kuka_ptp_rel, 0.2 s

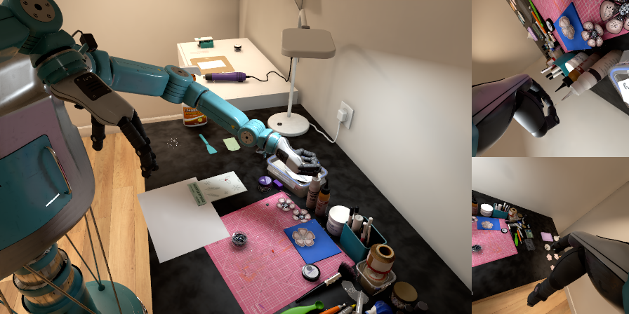R joints 127 2 -84 100 -95 97 -83, 404 71 443, 0 0 -100, 100 0 0, 96, tips 15 -12 123, 21 106 124, 4 106 125. L joints 33 64 -44 72 -102 -10 86, 616 566 174, 77 61 -17, -61 79 9, 0, tips 18 -38 106, 19 -53 107, 6 -44 69. Torso joints 313. Camera 771 -201 754, -40 69 -60, 87 50 0

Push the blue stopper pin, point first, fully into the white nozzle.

L: PTP_REL {A1 1.19, A2 0.13, A3 -1.25, A4 -0.43, A5 -0.84, A6 1.03, A7 1.47}
